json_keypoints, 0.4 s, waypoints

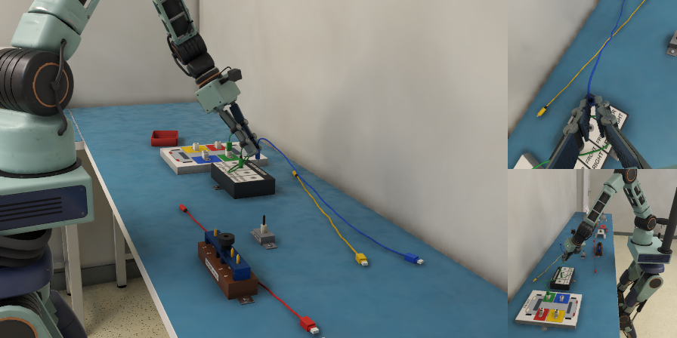R 541 157 122, 42 -38 -82, -78 -61 -12, 10. Base. Camera -88 -997 479, 46 84 -30, 88 -48 2
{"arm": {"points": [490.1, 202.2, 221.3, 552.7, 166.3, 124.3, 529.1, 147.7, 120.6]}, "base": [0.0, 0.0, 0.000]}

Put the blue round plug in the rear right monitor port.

{"arm": {"points": [494.0, 217.3, 193.7, 545.2, 171.2, 94.9, 529.5, 158.8, 94.6]}, "base": [-0.1, -0.1, 0.000]}
